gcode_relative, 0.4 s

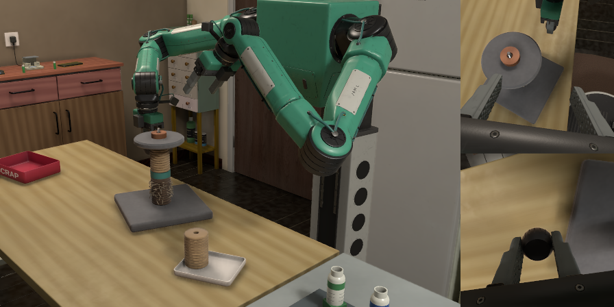R 485 -266 136, -1 0 -100, -7 100 0, 34. L 450 -10 366, 20 -61 -76, -98 -15 -14, 83. Base. Camera 1204 1216 659, -54 -78 -32, -82 57 0

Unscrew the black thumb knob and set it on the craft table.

T1 G91 G1 X-1.6 Y-7.2 Z-86.3 A0.0 B0.0 C-16.8 S28.3
T2 G91 G1 X51.9 Y-30.3 Z-45.4 A3.1 B6.7 C12.3 S67.5
